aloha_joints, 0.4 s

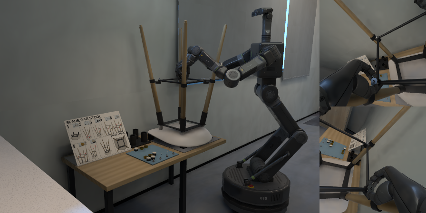R joints 61 19 -31 80 38 -89 6, 616 -160 1049, 0 -5 -100, 93 37 -1, 16, tips 14 29 125, 24 59 125, 6 61 125, -10 43 56, -22 41 51. L joints 58 23 -31 88 36 -93 15, 593 182 1048, 0 5 -100, -97 25 2, 16, tips 14 -31 124, 24 -60 125, 6 -62 125, -10 -43 56, -22 -42 51. Torso joints 344. Base. Camera 570 2133 1266, 10 -97 -21, -100 -10 0
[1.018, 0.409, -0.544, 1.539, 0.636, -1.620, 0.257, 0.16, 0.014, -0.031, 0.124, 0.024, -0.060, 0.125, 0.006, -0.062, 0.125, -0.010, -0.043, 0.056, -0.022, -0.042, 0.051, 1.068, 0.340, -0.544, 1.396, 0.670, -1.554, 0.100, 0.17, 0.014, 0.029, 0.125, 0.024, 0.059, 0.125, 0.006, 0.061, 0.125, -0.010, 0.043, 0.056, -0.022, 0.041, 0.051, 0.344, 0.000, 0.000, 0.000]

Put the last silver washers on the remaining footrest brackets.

[1.007, 0.411, -0.545, 1.542, 0.632, -1.611, 0.257, 0.01, 0.015, -0.048, 0.119, 0.022, -0.051, 0.122, 0.006, -0.053, 0.121, -0.010, -0.043, 0.056, -0.021, -0.041, 0.052, 1.058, 0.343, -0.544, 1.398, 0.669, -1.546, 0.098, 0.01, 0.015, 0.044, 0.121, 0.023, 0.053, 0.123, 0.006, 0.052, 0.121, -0.011, 0.043, 0.055, -0.021, 0.041, 0.051, 0.344, 0.000, 0.000, 0.000]
